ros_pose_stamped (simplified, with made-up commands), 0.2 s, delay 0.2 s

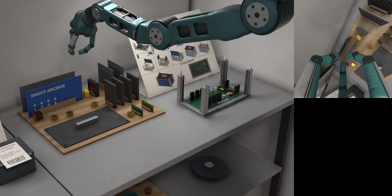R 782 -245 228, 43 -7 -90, -76 52 -40, 22, tips 0 -19 152, 17 10 152, -17 10 152. Base. Camera -21 1080 816, 32 -83 -46, -93 -36 -1
pose: {position: {x: 0.7822, y: -0.2447, z: 0.2282}, orientation: {x: -0.471, y: 0.853, z: -0.138, w: 0.176}}
gripper: {position: 0.0219}
thumb: {thumb_x: 0.0000, thumb_y: -0.0194, thumb_z: 0.1523}
index: {index_x: 0.0166, index_y: 0.0096, index_z: 0.1522}
middle: {middle_x: -0.0166, middle_y: 0.0096, middle_z: 0.1522}
base: {forward: 0.0000, left: 0.0000, turn_left: 0.000}

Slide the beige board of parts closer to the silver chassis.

pose: {position: {x: 0.7822, y: -0.2448, z: 0.1922}, orientation: {x: -0.471, y: 0.853, z: -0.138, w: 0.176}}
gripper: {position: 0.0222}
thumb: {thumb_x: 0.0000, thumb_y: -0.0190, thumb_z: 0.1523}
index: {index_x: 0.0167, index_y: 0.0102, index_z: 0.1523}
middle: {middle_x: -0.0167, middle_y: 0.0102, middle_z: 0.1523}
base: {forward: -0.0002, left: 0.0000, turn_left: 0.000}
